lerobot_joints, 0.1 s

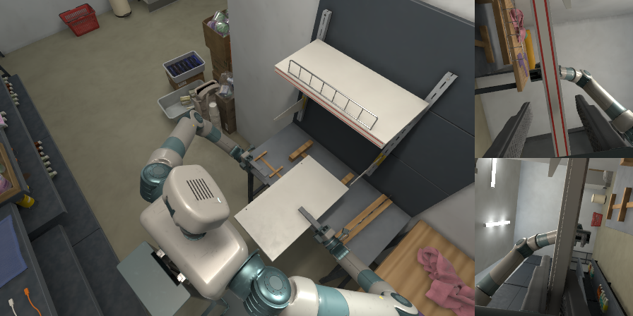R joints 59 52 -116 91 -150 -58 109, 480 -135 183, 11 99 11, 1 11 -99, 13. L joints 65 38 -127 74 -152 -73 117, 505 103 157, -12 -99 12, 1 12 99, 65. Torso joints 843. Base. Camera 15 -234 1343, 35 38 -86, 69 -72 -4
{"right_j1.pos": 58.7, "right_j2.pos": 51.7, "right_j3.pos": -116.4, "right_j4.pos": 91.4, "right_j5.pos": -150.0, "right_j6.pos": -58.3, "right_j7.pos": 109.3, "right_grip.pos": 10, "left_j1.pos": 64.6, "left_j2.pos": 37.5, "left_j3.pos": -126.6, "left_j4.pos": 73.6, "left_j5.pos": -151.8, "left_j6.pos": -73.0, "left_j7.pos": 116.5, "left_grip.pos": 51, "t1.pos": 843.1, "forward.pos": 0.0, "left.pos": 0.0, "turn_left.pos": 0.0}

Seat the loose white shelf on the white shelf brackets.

{"right_j1.pos": 57.3, "right_j2.pos": 50.8, "right_j3.pos": -115.5, "right_j4.pos": 90.2, "right_j5.pos": -149.2, "right_j6.pos": -61.3, "right_j7.pos": 108.8, "right_grip.pos": 0, "left_j1.pos": 64.6, "left_j2.pos": 37.6, "left_j3.pos": -126.7, "left_j4.pos": 73.5, "left_j5.pos": -151.9, "left_j6.pos": -73.2, "left_j7.pos": 116.5, "left_grip.pos": 51, "t1.pos": 843.5, "forward.pos": 0.0, "left.pos": 0.0, "turn_left.pos": 0.0}
